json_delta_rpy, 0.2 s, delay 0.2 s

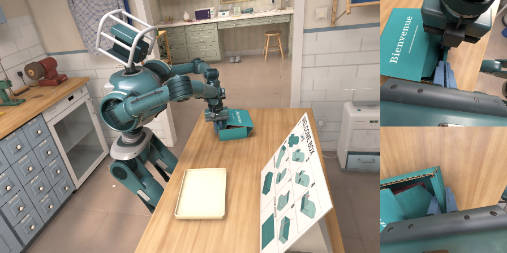R 403 12 903, 0 0 -100, -97 -24 0, 11. L 384 95 961, 15 -63 -76, -97 -23 -1, 2. Base. Camera 658 -1138 1607, -29 83 -49, 96 25 -15

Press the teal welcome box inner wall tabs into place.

{"left": {"position": {"x": 1.9, "y": 0.5, "z": -1.1}, "rotation": {"roll": -1.3, "pitch": 5.1, "yaw": 0.4}, "grip": 0.03}}
